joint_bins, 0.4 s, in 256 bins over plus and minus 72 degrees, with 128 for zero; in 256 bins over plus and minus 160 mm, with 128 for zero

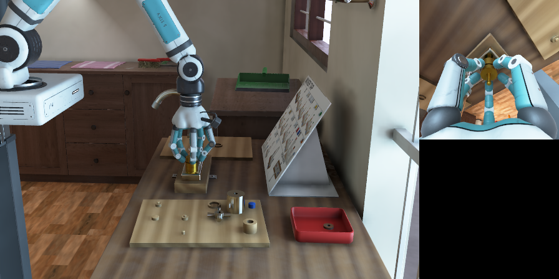R joints -6 33 117 0 30 -169, 518 52 895, 0 0 -100, -100 8 0, 38, tips 0 -27 146, 25 -8 146, 15 22 146, -16 21 146, -25 -8 146. Torso joints 737. Base. Camera 678 -1242 1352, -8 95 -30, 100 8 0

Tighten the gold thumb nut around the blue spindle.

128 128 128 128 128 128 48 128 131 128 125 129 128 126 126 128 130 125 128 131 129 128 128 128 128 128
